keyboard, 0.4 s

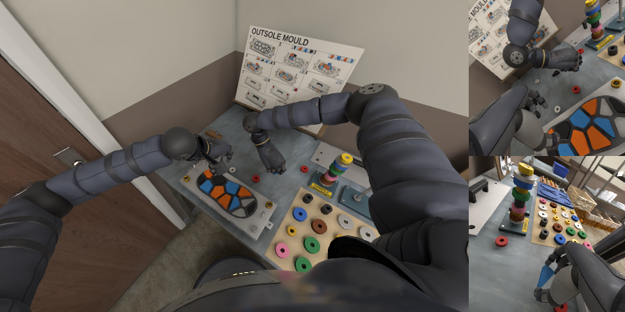R 169 559 377, 18 98 11, 54 -1 -84, 31, tips 15 14 124, 15 76 125, 6 44 68, -10 40 60, -21 40 54. L -42 456 313, 0 100 1, -62 1 -79, 33, tips 14 -13 124, 15 -80 126, 6 -43 74, -10 -40 66, -21 -39 59. Base. Head -14 52. Camera 630, 0 79 62, 100 0 0

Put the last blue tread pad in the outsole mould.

R> a33 r5 s39 e26 x15 middle 0 0 -2 little 0 1 -2
